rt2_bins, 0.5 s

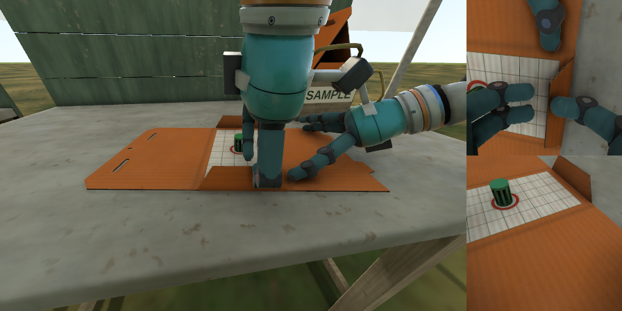R 460 -119 827, 39 76 -51, 90 -43 4, 126, tips 0 -102 125, 12 102 129, -12 102 128. L 363 -33 842, 19 1 -98, -98 1 -19, 14, tips 0 14 128, 12 -17 130, -12 -16 131. Base. Head 0 32. Camera 189 0 967, 85 0 -52, 0 -100 0

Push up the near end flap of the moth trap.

0 128 128 128 128 128 128 0 128 128 128 128 128 128 128 128 128 138 128 116 128 103 128 236 128 126 126 128 129 127 128 130 127 128 128 128 128 128
